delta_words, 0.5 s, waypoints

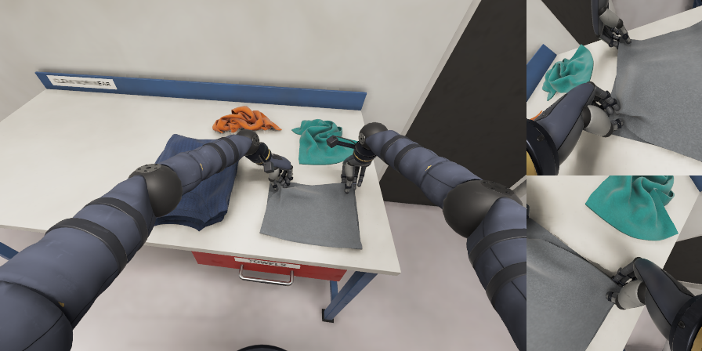R 277 634 502, -6 88 -47, 11 48 87, 7, tips 15 36 125, 21 58 126, 4 58 126, -13 57 122, -28 58 109. L 59 643 519, 2 99 -15, -90 -5 -43, 16, tips 15 -31 125, 21 -62 125, 4 -62 125, -12 -62 121, -27 -62 109. Base. Head 6 49. Camera 1473, 0 75 66, 100 0 0

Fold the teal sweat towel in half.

R right 2 up 2 away 7 open 17t500492500i500508500m500507500r500509500l500510500 L left 8 near 1 ccw 1 open 15t500506500i500492500m500493500r500492500l500491500 B499500500 E500500
